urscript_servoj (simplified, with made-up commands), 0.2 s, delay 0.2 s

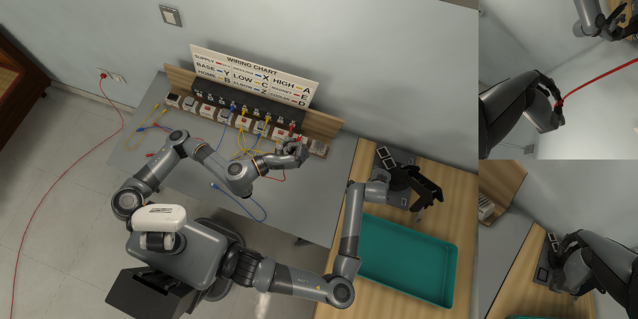R joints 10 84 -9 95 59 -56 23, 585 -579 1006, 4 -20 -98, 98 -17 7, 16, tips 17 24 108, 26 69 109, 6 44 74, -13 40 66. L joints 78 12 -53 114 -1 -69 -12, 476 -222 1344, 99 -11 -3, 10 97 -22, 1, tips 17 -33 108, 25 -55 109, 6 -46 63, -14 -43 56. Torso joints 647. Base. Camera 95 -193 2108, 31 14 -94, 41 -91 0
right: servoj([0.1774, 1.4718, -0.1647, 1.6618, 1.0328, -0.9754, 0.4023])
right: rq_move(213)
right: set_thumb([0.017, 0.024, 0.108])
right: set_index([0.026, 0.069, 0.109])
right: set_middle([0.006, 0.044, 0.074])
right: set_ring([-0.013, 0.040, 0.066])
left: servoj([1.3642, 0.2073, -0.9172, 1.9872, -0.0187, -1.2081, -0.2159])
left: rq_move(252)
left: set_thumb([0.017, -0.033, 0.108])
left: set_index([0.025, -0.055, 0.109])
left: set_middle([0.006, -0.046, 0.063])
left: set_ring([-0.014, -0.043, 0.056])
set_torso([0.647])
set_base([0.000, 0.000, 0.0000])

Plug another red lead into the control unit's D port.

right: servoj([0.1762, 1.4707, -0.1647, 1.6609, 1.0333, -0.9737, 0.4015])
right: rq_move(212)
right: set_index([0.026, 0.068, 0.109])
left: servoj([1.4855, 0.1451, -1.2318, 1.7738, -0.1749, -1.1428, 0.1599])
left: rq_move(255)
left: set_thumb([0.020, -0.050, 0.099])
left: set_index([0.024, -0.038, 0.097])
left: set_middle([0.006, -0.045, 0.063])
left: set_ring([-0.013, -0.042, 0.057])
set_base([0.000, 0.000, 0.0004])
